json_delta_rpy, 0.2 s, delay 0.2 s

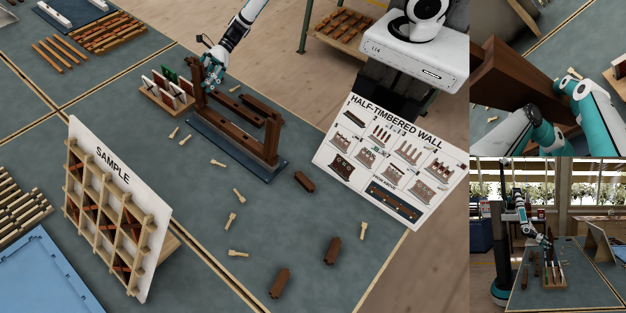R 520 -524 207, 87 1 -49, -49 3 -87, 54, tips 0 28 99, 22 -7 150, 23 28 155, -24 31 155, -21 -6 150. Base. Camera 1118 219 1007, -43 -41 -81, -68 73 -1

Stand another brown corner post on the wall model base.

{"arm": {"position": {"x": -0.5, "y": 0.3, "z": -4.8}, "grip": 0.24}}
